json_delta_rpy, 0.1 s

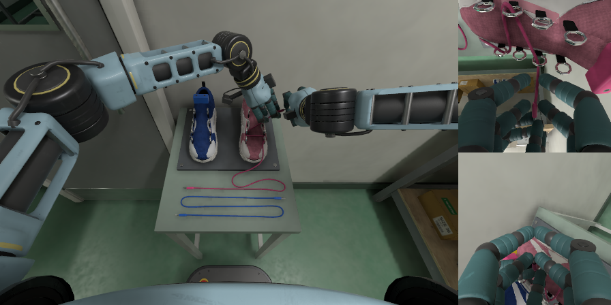R 548 -181 1000, 76 -4 -65, -62 -37 -70, 0, tips 19 -7 131, 19 6 130, -19 7 131, -19 -9 131. L 550 -121 972, 5 -53 -85, 100 0 6, 8, tips 19 12 131, 19 -12 131, -19 -12 131, -19 12 131. Base. Head 0 55. Camera 142 -1 1370, 56 0 -83, 0 -100 0

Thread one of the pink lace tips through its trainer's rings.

{"left": {"grip": 0.00, "thumb": {"thumb_x": 0.0, "thumb_y": -3.4, "thumb_z": 0.1}, "index": {"index_x": 0.0, "index_y": 2.9, "index_z": 0.0}, "middle": {"middle_x": 0.0, "middle_y": 2.9, "middle_z": 0.0}, "ring": {"ring_x": 0.0, "ring_y": -2.9, "ring_z": 0.0}}}
